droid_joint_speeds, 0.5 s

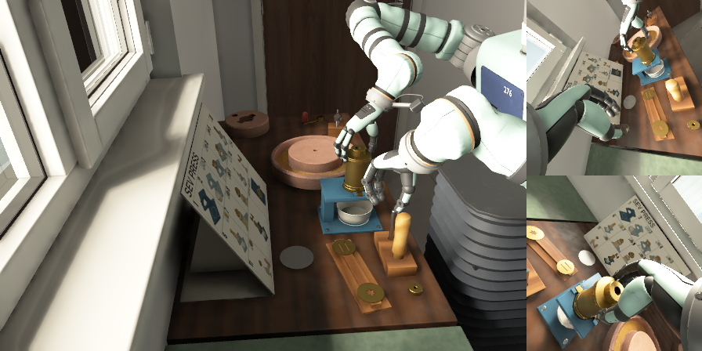R joints 116 39 -85 117 92 -90 121, 452 46 185, -1 1 -100, 97 25 -1, 54, tips 9 6 104, 18 72 105, 3 72 105. L joints 41 90 -7 107 139 -89 3, 467 331 252, 0 0 -100, -58 82 0, 25, tips 13 -20 104, 18 -58 105, 3 -58 105. Torso joints 183. Base. Camera 667 903 661, 0 -86 -52, -100 3 -5

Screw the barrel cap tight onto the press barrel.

[0.46, -0.39, -0.38, -0.37, 0.80, -0.39, 1.24, 0.52, 0.005, -0.001, 0.000, 0.000, 0.000, 0.000, 0.000, 0.000, 0.000, 0.02, 0.00, -0.01, 0.01, -0.01, 0.00, 0.02, 0.69, 0.000, 0.000, 0.000, 0.000, 0.000, 0.000, 0.000, 0.000, 0.000, 0.000, 0.000, 0.000, 0.000]
